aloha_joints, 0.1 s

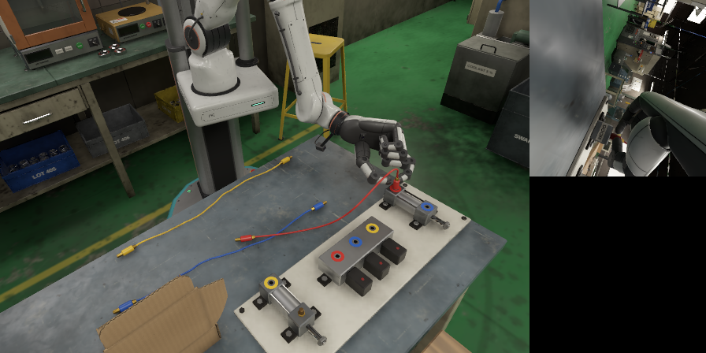R joints -25 37 122 15 -67 -58, 706 267 886, 94 -18 -30, 19 98 3, 2, tips 23 50 154, 26 82 158, 9 64 88, -14 61 79, -31 60 72. Torso joints 510. Base. Camera 1202 -216 1476, -72 23 -65, 36 93 -6
[-0.435, 0.653, 2.137, 0.267, -1.167, -1.018, 0.01, 0.023, 0.050, 0.154, 0.026, 0.082, 0.158, 0.009, 0.064, 0.088, -0.014, 0.061, 0.079, -0.031, 0.060, 0.072, 0.510, 0.000, 0.000, 0.000]

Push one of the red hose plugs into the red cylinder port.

[-0.462, 0.618, 2.186, 0.304, -1.183, -1.024, 0.09, 0.024, 0.042, 0.154, 0.025, 0.090, 0.157, 0.009, 0.063, 0.096, -0.014, 0.060, 0.081, -0.031, 0.060, 0.076, 0.510, 0.000, 0.000, 0.000]
